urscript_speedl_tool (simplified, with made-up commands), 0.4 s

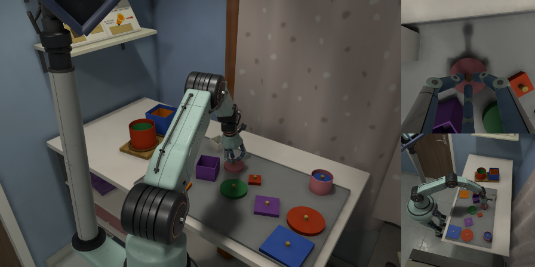R 135 809 1160, 15 97 17, 31 12 -94, 17, tips 0 -17 147, 15 8 147, -14 8 146. Base. Camera 862, -1 51 86, 100 2 0

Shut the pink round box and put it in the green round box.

speedl(in_tool([-0.008, 0.007, 0.047, 0.00, 0.00, 0.00]), a=5)
rq_move(223)
set_thumb([0.000, 0.000, 0.000])
set_index([0.000, 0.000, 0.000])
set_middle([0.000, 0.000, 0.000])
set_base([0.000, 0.000, 0.000])
